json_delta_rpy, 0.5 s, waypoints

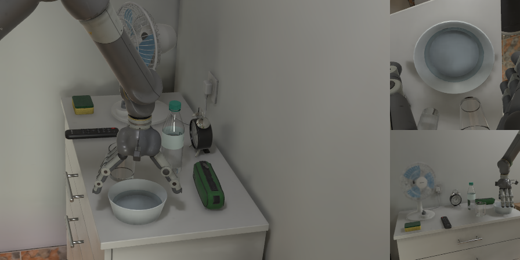R 121 -503 82, 0 0 -100, 31 95 0, 152, tips 0 -104 169, 30 101 172, 0 101 172, -30 100 172. Camera -1303 -167 967, 85 -29 -44, -29 -96 7

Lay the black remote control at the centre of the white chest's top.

{"arm": {"position": {"x": 13.7, "y": 1.5, "z": 46.2}, "rotation": {"roll": 0.8, "pitch": 0.0, "yaw": 0.0}, "thumb": {"thumb_x": 0.0, "thumb_y": -0.2, "thumb_z": -0.2}, "index": {"index_x": 0.0, "index_y": -0.2, "index_z": -0.2}, "middle": {"middle_x": 0.0, "middle_y": 0.1, "middle_z": 0.4}, "ring": {"ring_x": 0.0, "ring_y": 0.6, "ring_z": -0.3}}}
